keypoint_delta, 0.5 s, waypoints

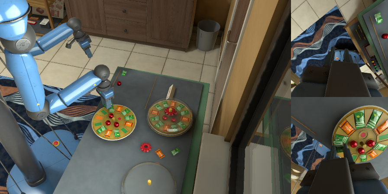R -197 1114 954, 0 100 0, 61 0 -79, 26. L -338 1091 1332, 19 98 9, 51 -2 -86, 30. Base. Camera 1211, 0 74 67, 100 0 0

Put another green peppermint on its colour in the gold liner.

R455510406517500503481500496 L500500500499499499499499499 B500500500
